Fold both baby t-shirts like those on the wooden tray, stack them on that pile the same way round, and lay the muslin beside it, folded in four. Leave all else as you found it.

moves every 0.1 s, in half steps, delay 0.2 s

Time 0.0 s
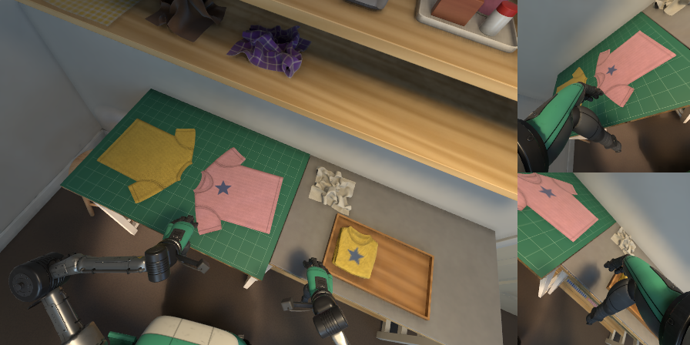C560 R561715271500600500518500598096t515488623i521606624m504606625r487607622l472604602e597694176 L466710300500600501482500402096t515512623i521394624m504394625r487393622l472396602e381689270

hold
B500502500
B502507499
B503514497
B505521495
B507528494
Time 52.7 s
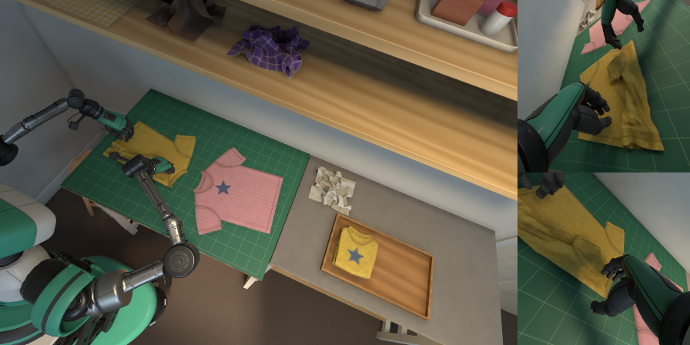C560 R424737371494599485535516592059t515510624i521584625m504584626r488584622l472586609e464704285 L380737414500600500400500505012t515466624i521440626m504439625r488440622l472438609e289713375

R514486540504496498500 L504500519500472500500t500506500i500494500m500494500r500494500l500493500
R517486547504494498500 L503500521500470500500t500503500i500497500m500497500r500497500l500497500
R520488554506494499500e486492525 L503500521500468500500t500506500i500494500m500493500r500494500l500494500
R522490557506494499500 L504500519500468500500t500503500i500497500m500497500r500497500l500497500
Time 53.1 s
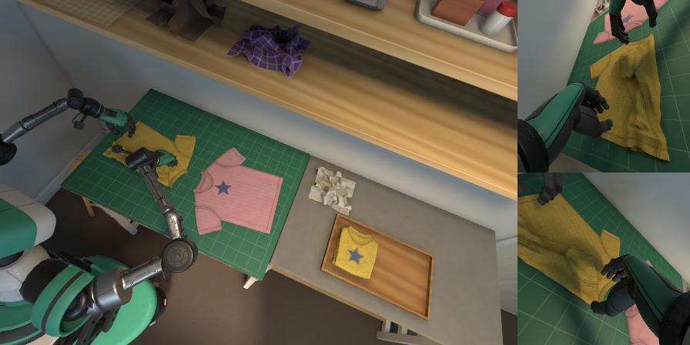C560 R427733378496599488533513594058t515510624i521583625m504584625r488584622l472586609e463704288 L381736418500600500401500486023t515472624i521435626m504435625r488434622l472432609e289711375

R523490560506492499500 L506500520501466498500t501506500i500494500m500494500r500494500l500494500
R523494560506492499500 L505502522501466498500t501503500i500497500m500497500r500497500l500497500e500488500
R523496560506494499500 L504504524500466500500t500507500i500494500m500494500r500494500l500494500
R521498559507494497500 L505502522500466500500t500503500i500497500m500497500r500497500l500497500
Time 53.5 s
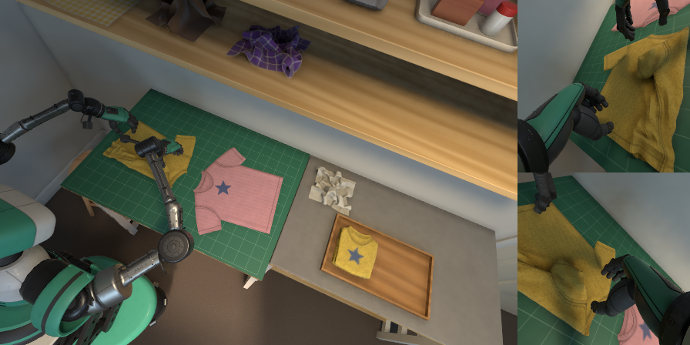C560 R432731391497600491528510596058t515510624i521583625m504584625r488584622l472586609e459703294 L382736422501600500407501462034t515477624i521429626m504429625r488428622l472426609e289710375

R522502557508494498500 L505502522500468500500t500507500i500494500m500494500r500494500l500494500
R522506557508494498500 L505502522500468500500t500503500i500497500m500497500r500497500l500497500
R521510559508496498500 L505502522502470501500t500506500i500494500m500495500r500495500l500495500
R518514557507496497500e472502532 L504504519502472501500
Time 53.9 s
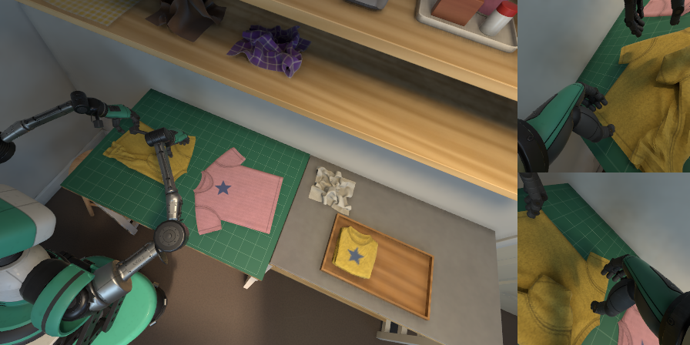C560 R437731404498600495524506597058t515510624i521583625m504584625r488584622l472586609e455703302 L383737427501600500419500441045t515483624i521423626m504423625r488422622l472420609e290708375

R518516552507496497500e473502528 L504504519500474500500m500497500r500497500
R517516547506496499500 L504504519500476500500
R514516540506496499500 L505502518501480498500
R513520532 L506506516503482499500
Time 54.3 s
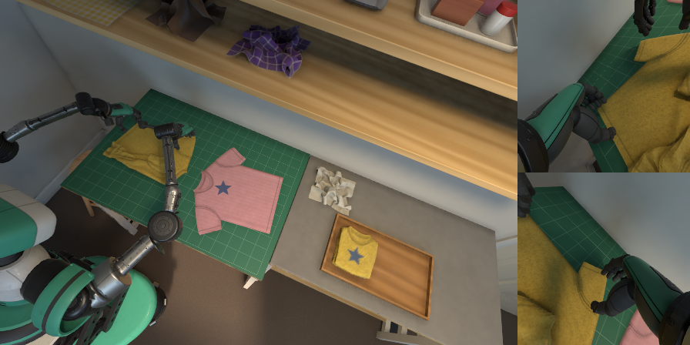C560 R441734415500600498520502598058t515510624i521583625m504584625r488584622l472586609e449704309 L384738432500600500433500426054t515487624i521419626m504419625r488419622l472417609e293707375

R510522525 L505508518502484501500
R507522519503500499500 L505512515500488500500
R504526512 L506522513500490500500
R505530508 L504530512500492500500
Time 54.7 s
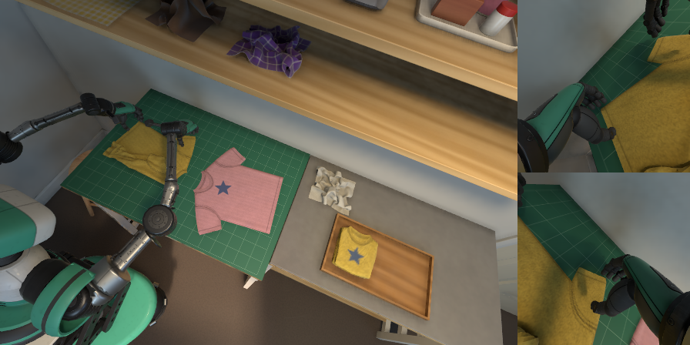C560 R443739422500600500519500598058t515510624i521583625m504584625r488584622l472586609e443706314 L385739436500600501443501418054t515487624i521419626m504419625r488418622l472417609e297706375

R503530507 L504532512500492500500
R501524503 L502526508500494500500e504502501
L501512503
hold
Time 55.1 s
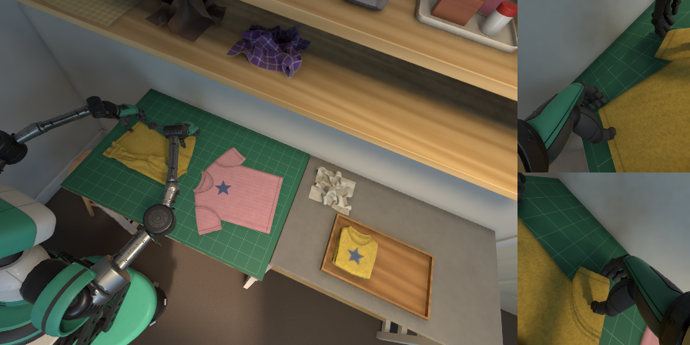C560 R444745424500600501519499598058t515510624i521583625m504584625r488584622l472586609e442709315 L386746438500600500448501414054t515487624i521419626m504419625r488418622l472417609e300709375

R500496500
hold
hold
L500502500
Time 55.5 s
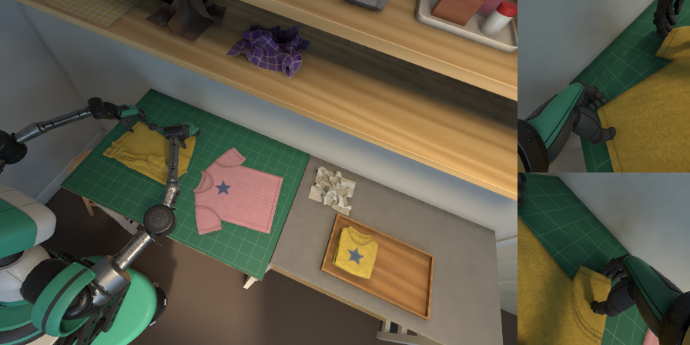C560 R444745424500600501519499598058t515510624i521583625m504584625r488584622l472586609e442710315 L386746438500600501449501414054t515487624i521419626m504419625r488418622l472417609e300708375

R498502499 L500504500
R498506499 L500506500
R501508498 L500506500
R501508498 L500506500
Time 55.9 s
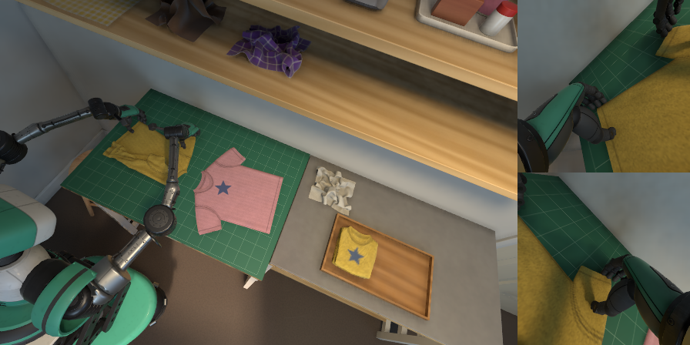C560 R444746424500600501519499598058t515510624i521583625m504584625r488584622l472586609e442710315 L386747439500600501449501414054t515487624i521419626m504419625r488418622l472417609e300708375

R500508500 L498506499
L500508500
R500510500m500499501 L500508500
L502508501
